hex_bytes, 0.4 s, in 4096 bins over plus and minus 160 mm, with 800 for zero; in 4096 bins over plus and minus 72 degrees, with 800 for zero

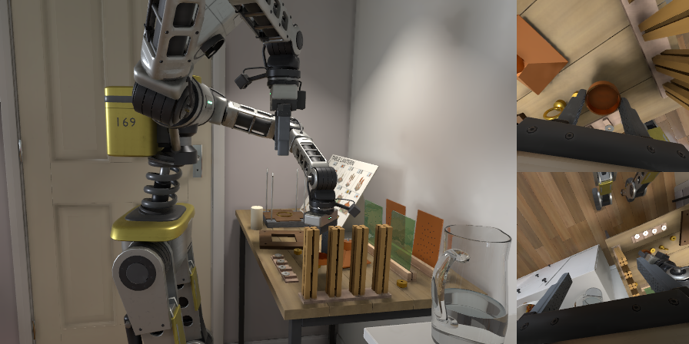R 48 56 751, 0 100 0, 0 0 100, 110. L 173 359 942, 0 100 0, -56 0 -83, 56. Base. Camera 1199, 0 14 99, 100 -2 0

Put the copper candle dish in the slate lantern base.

8008008008008008000005434DB6518018047CF8CE800800800
